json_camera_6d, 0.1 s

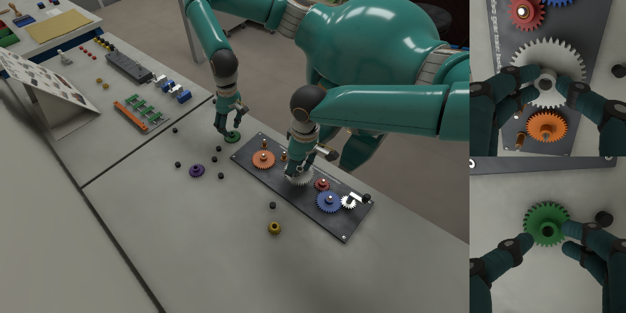R -12 -97 823, 7 63 77, -70 58 -41, 27, tips 0 -23 145, 12 21 147, -12 22 147. L 175 32 657, 14 57 81, -67 66 -35, 14, tips 0 16 145, 12 -15 146, -12 -15 146. Base. Camera 639, -10 -60 -79
{"right": {"position": [-0.012, -0.097, 0.823], "rotation": [0.707, 0.515, -0.485, -0.704, 0.577, -0.414], "gripper": 0.027, "thumb": [0.000, -0.023, 0.145], "index": [0.012, 0.021, 0.147], "middle": [-0.012, 0.022, 0.147]}, "left": {"position": [0.175, 0.032, 0.657], "rotation": [0.730, 0.495, -0.471, -0.670, 0.657, -0.346], "gripper": 0.014, "thumb": [0.000, 0.016, 0.145], "index": [0.012, -0.015, 0.146], "middle": [-0.012, -0.015, 0.146]}, "base": [0.000, 0.000, 0.000]}

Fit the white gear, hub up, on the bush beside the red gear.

{"right": {"position": [-0.012, -0.097, 0.823], "rotation": [0.707, 0.516, -0.484, -0.704, 0.577, -0.414], "gripper": 0.027, "thumb": [0.000, -0.022, 0.145], "index": [0.012, 0.021, 0.147], "middle": [-0.012, 0.022, 0.147]}, "left": {"position": [0.185, 0.032, 0.660], "rotation": [0.729, 0.494, -0.474, -0.669, 0.660, -0.340], "gripper": 0.000, "thumb": [0.000, 0.008, 0.142], "index": [0.012, -0.009, 0.144], "middle": [-0.012, -0.009, 0.144]}, "base": [0.000, 0.000, 0.000]}
